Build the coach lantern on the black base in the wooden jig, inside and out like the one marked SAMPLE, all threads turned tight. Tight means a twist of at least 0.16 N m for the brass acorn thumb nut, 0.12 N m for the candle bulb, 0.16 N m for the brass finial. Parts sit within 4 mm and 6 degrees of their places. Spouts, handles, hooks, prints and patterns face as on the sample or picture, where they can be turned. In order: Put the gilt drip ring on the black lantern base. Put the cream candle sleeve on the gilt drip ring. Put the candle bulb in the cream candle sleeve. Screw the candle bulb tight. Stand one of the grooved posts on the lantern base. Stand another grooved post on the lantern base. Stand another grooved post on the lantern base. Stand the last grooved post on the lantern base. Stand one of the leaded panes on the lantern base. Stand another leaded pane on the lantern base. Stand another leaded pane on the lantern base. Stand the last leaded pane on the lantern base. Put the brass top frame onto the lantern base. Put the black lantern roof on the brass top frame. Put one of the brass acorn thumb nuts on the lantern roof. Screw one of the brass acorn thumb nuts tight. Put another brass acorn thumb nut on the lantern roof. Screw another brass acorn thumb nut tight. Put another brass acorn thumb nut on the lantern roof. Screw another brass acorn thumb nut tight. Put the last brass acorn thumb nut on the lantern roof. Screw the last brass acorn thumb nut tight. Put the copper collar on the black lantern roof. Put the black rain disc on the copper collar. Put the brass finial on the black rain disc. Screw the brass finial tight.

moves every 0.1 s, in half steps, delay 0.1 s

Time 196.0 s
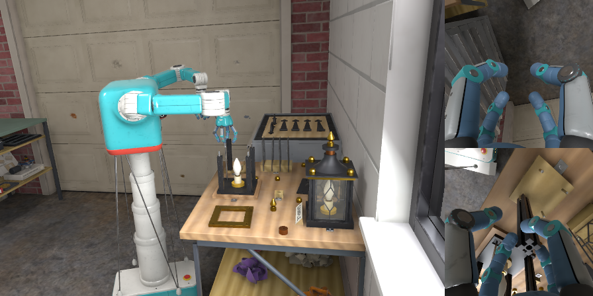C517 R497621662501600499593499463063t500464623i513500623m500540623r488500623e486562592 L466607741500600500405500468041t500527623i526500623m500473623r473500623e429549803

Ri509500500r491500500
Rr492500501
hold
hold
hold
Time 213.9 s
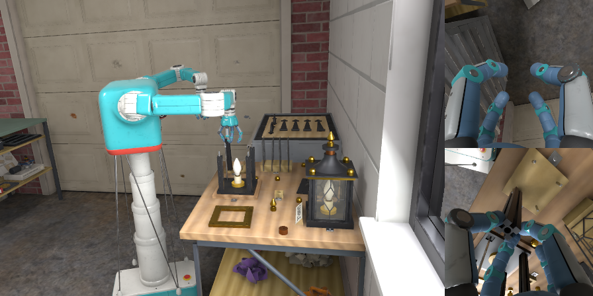C517 R503621660500600500593500464056t500470620i507500623m500540623r493500623e486562590 L466607741500600500405500468041t500527623i526500623m500473623r473500623e429549803

Rt500503499i507500500r493500500
Ri508500500r492500500
Ri509500501r491500501
Ri508500501r492500501
Rr495500501
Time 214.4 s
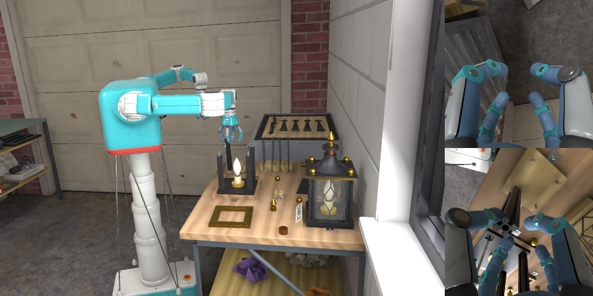C517 R503621660500600500593500464060t500467621i519500623m500540623r481500623e486562590 L466607741500600500405500468041t500527623i526500623m500473623r473500623e429549803

hold
Ri501500500
hold
hold
R490496503
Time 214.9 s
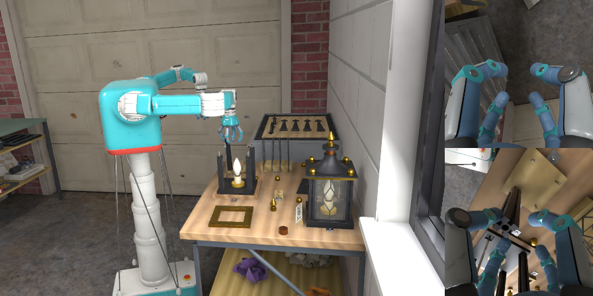C517 R503621660500600500593500464060t500466621i524500624m500540623r477500624e486562590 L466607741500600500405500468041t500527623i526500623m500473623r473500623e429549803

R478496507
R468496511
R467496513
R468498511i501500500r499500500
R472498509
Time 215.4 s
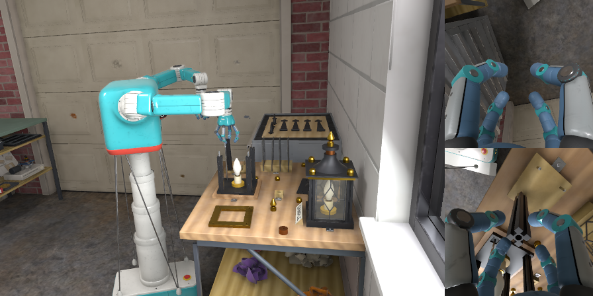C517 R498620662500600500593500464056t500471620i524500624m500540623r477500624e486562591 L466607741500600500405500468041t500527623i526500623m500473623r473500623e429549803

Rr499500499
Rr499500499
R497498500
Rr499500500
hold
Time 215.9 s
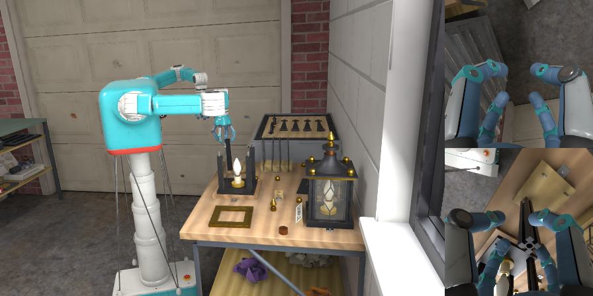C517 R495621663500600500593500464056t500471620i524500624m500540623r476500623e486562592 L466607741500600500405500468041t500527623i526500623m500473623r473500623e429549803

hold
Ri493500501r507500501
hold
Ri493500501r507500501
Ri493500501r507500501
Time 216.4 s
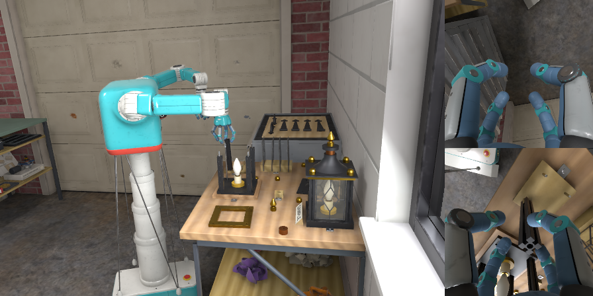C517 R495621663500600500593500464056t500471620i521500625m500540623r479500624e486562592 L466607741500600500405500468041t500527623i526500623m500473623r473500623e429549803

Ri491500499r507500500
Ri490500498r508500499
Ri491500498r509500498
hold
hold
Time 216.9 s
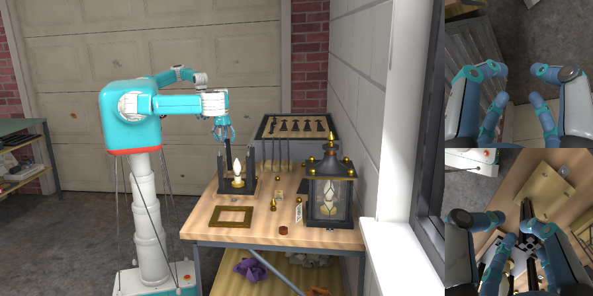C517 R495621663500600500593500464055t500471620i509500624m500540623r489500624e486562592 L466607741500600500405500468041t500527623i526500623m500473623r473500623e429549803

hold
R506496498
R512496496
R515496493
R518498491i501500499
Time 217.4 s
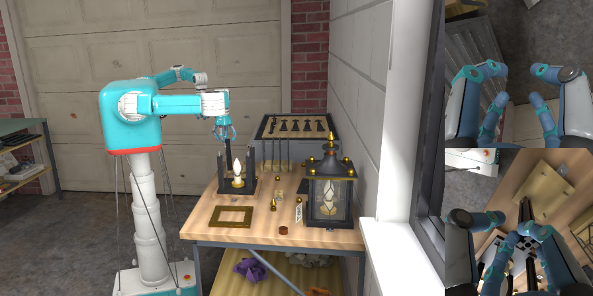C517 R496620663499600500593501464055t500471620i506500624m500540623r493500623e486562592 L466607741500600500405500468041t500527623i526500623m500473623r473500623e429549803

R523498490r501500500
R529498488
R533498485
R539496483r501500500
hold
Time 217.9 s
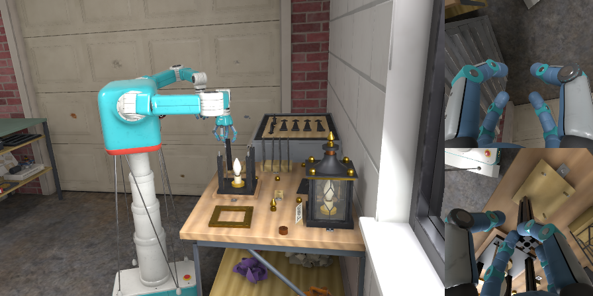C517 R496621662498600501594502465055t500471620i507500623m500540623r493500623e486562591 L465607741501600500405501468041t500527623i526500623m500473623r473500623e429549803

hold
hold
R544498482
R548498481
hold
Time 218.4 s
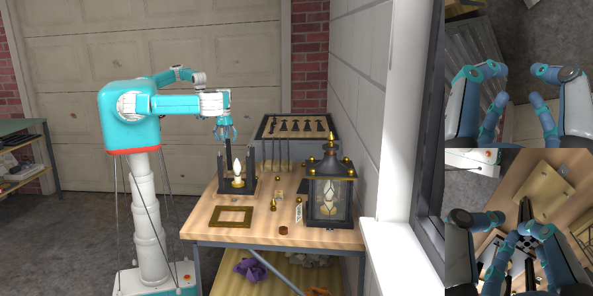C517 R496621662497600501594503465055t500471620i507500623m500540623r494500623e486562591 L465606741501600500405501468041t500527623i526500623m500473623r473500623e429549803

Ri499500501r499500500
Rr499500499
Ri498500501
hold
R538498481i500500501
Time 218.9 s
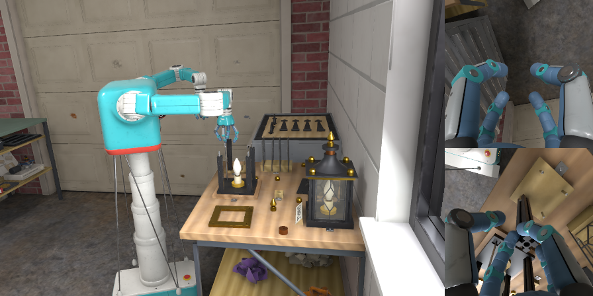C517 R498620662498600501594503465055t500471620i506500623m500540623r492500623e486562591 L465607741501600500405501468041t500527623i526500623m500473623r473500623e429549803

R541496481i501500500r502500499
R544496479
R546496478
hold
hold
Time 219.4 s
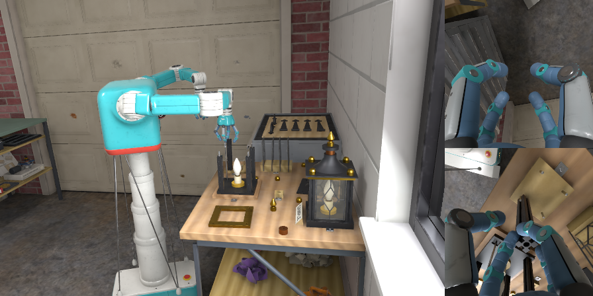C517 R498620662497600501594503465055t500471620i506500624m500540623r492500623e486562591 L464606741501600500405501468041t500527623i526500623m500473623r473500623e429549803

R537498482
R528498487
R516498491
R506500495
R499500498i501500499r501500500
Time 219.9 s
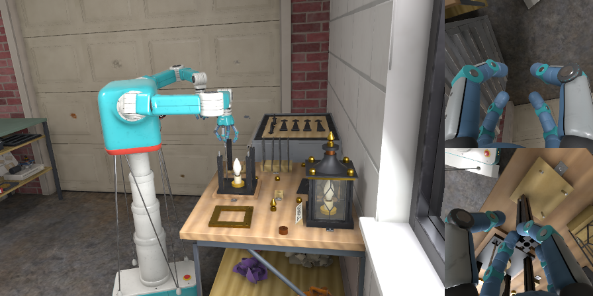C517 R498620662498600501593502464055t500471620i506500624m500540623r493500623e486562591 L465607741500600500405500468041t500527623i526500623m500473623r473500623e429549803

R493500500r501500501
R493500500i502500499
Ri502500500r501500501
Ri501500500
Ri500500501r500500499
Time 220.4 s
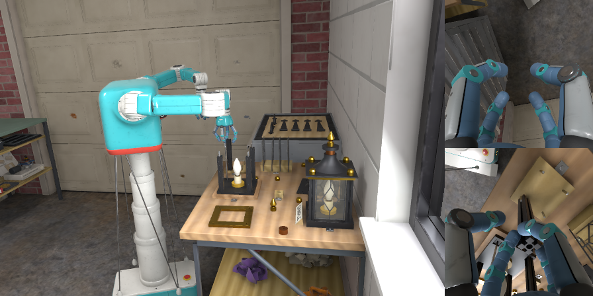C517 R497621662500600500593500464055t500471620i508500622m500540623r494500624e486562591 L466607741500600500405500468041t500527623i526500623m500473623r473500623e429549804

Ri507500500r493500500
hold
Ri507500500r493500500
Ri508500500r493500500
Ri509500500r493500499
Ri510500500r493500499
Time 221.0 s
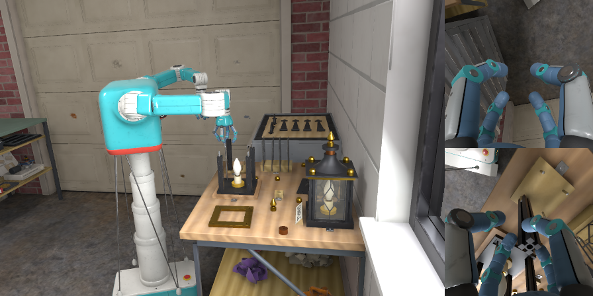C517 R497621662500600500593500464055t500471620i515500623m500540623r487500623e486562591 L466607741500600500405500468041t500527623i526500623m500473623r473500623e429549803

Ri507500501r491500500
Rr492500501
hold
hold
R508496497r499500500
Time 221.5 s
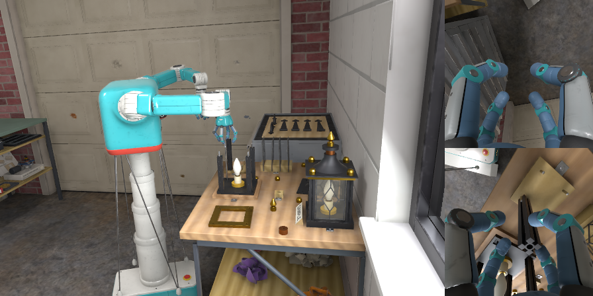C517 R497621662500600500593500464055t500471620i524500623m500540623r476500623e486562591 L466607741500600500405500468041t500527623i526500623m500473623r473500623e429549803

R515496493
R518498491
R517498492
R511498494
hold
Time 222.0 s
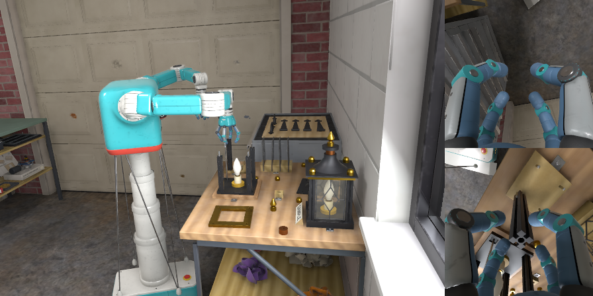C517 R500621661500600500593500464055t500471620i524500623m500540623r475500623e486562590 L466607741500600500405500468041t500527623i526500623m500473623r473500623e429549803

hold
R497496500
Rt500499503i496500500m500496500r505500500
Ri495500500m500495500
Ri495500500m500495500r505500500
Rt500503501i495500500m500495500r506500500
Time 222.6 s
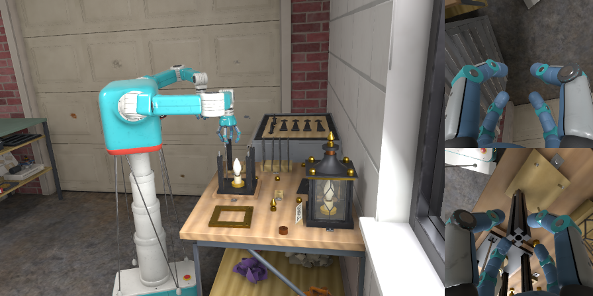C517 R501621660500600500593500464053t500470623i521500623m500537623r479500623e486562590 L466607741500600500405500468041t500527623i526500623m500473623r473500623e429549803

Rt500504500i495500500m500495500r505500500
Rt500505500i494500500m500495500r506500500
Rt500505500i494500500m500495500r506500500
Rt500504500i494500500m500495500r506500500
Rt500505500i499500499m500495500r501500499
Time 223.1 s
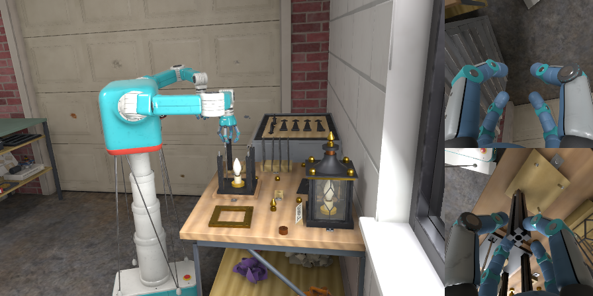C517 R501621661500600500593500464041t500476623i515500624m500530623r485500624e486562590 L466607741500600500405500468041t500527623i526500623m500473623r473500623e429549803

Rt500505500m500495500
Rt500505500m500495500
Rt500505500m500495500
Rt500505500m500495500
Rt500505500m500495500
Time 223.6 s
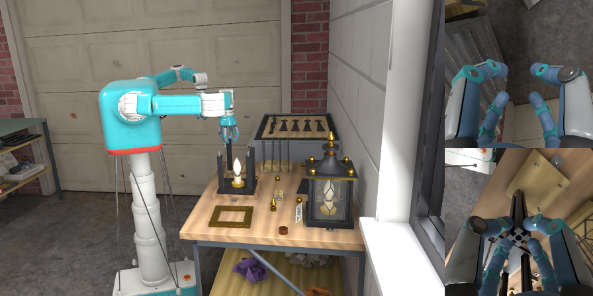C517 R501621660500600500593500464027t500483623i516500624m500523623r485500623e486562590 L466607741500600500405500468041t500527623i526500623m500473623r473500623e429549803

Rt500505500m500495500
Rt500499500m500495500
Rm500495500
Rt500499499m500495500
Rm500494500
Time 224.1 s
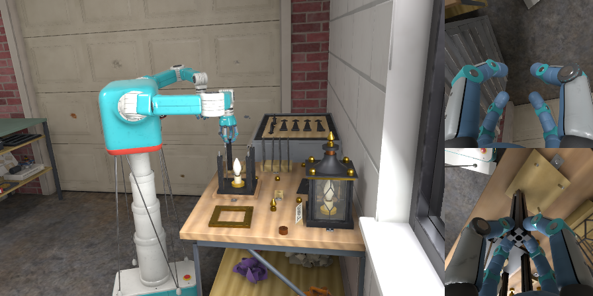C517 R501621661500600500593500464019t500484624i516500623m500516623r485500623e486562590 L466607741500600500405500468041t500527623i526500623m500473623r473500623e429549803

Rm500494500
Rt500505498i492500497m500492496r508500497
Rt500517491i476500486m500477485r523500486
Rt500526483i465500473m500466471r535500473
Rt500527481i463500468m500464467r537500468
Rm500464467r536500469
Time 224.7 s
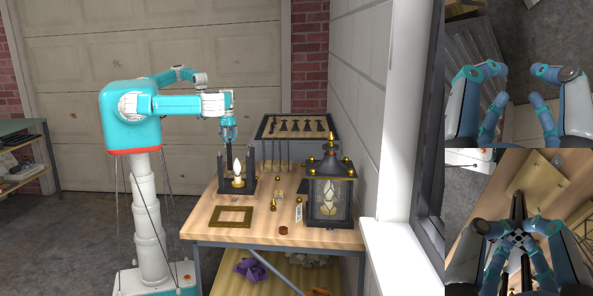C517 R501621661500600500593500464012t500487622i513500622m500513623r487500622e486562590 L466607741500600500405500468041t500527623i526500623m500473623r473500623e429549803

Rt500525482m500464468r535500469
Ri465500469
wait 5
R496496501500492500500
R490496503500484500500
R485496504500476500500
R482496506500470500500
R478496507500470500500
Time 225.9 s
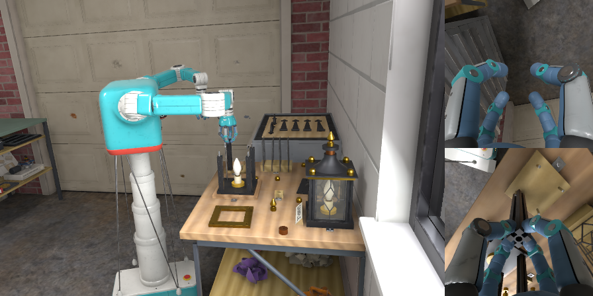C517 R501621661500600500596500472012t500487622i513500622m500513623r487500622e486562590 L466607741500600500405500468041t500527623i526500623m500473623r473500623e429549803

R474496509501474502500
Rt500523483i463501469r534501471
hold
Ri463501469m500461467r534501471
Ri463502468r534502470
R477496510501490502500t500522484i463502468m500461466r534502470
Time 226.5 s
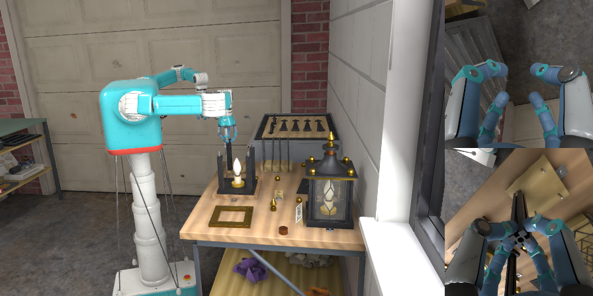C517 R500621661501600500599499484013t500489621i515500623m500516624r488500622e486562590 L466607741500600500405500468041t500527623i526500623m500473623r473500623e429549804

R472496513501484502500i463502468r534502470
R468496514501478504500t500523482
R468496514501480504500
R468496514
hold
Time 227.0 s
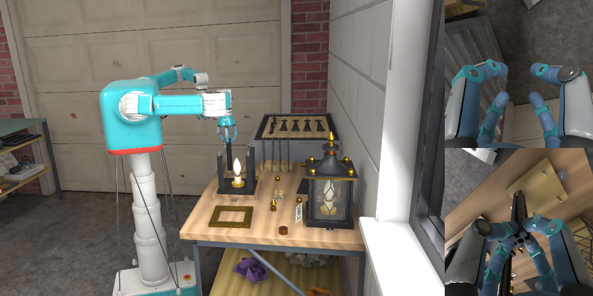C517 R500621661502600499600498492014t500490621i514500623m500517624r487500622e486562591 L467607741500600500405500468041t500527623i526500623m500473623r473500623e429549804

hold
R467496515502482506500
R465496517502474506500
R465496517504478505500
hold
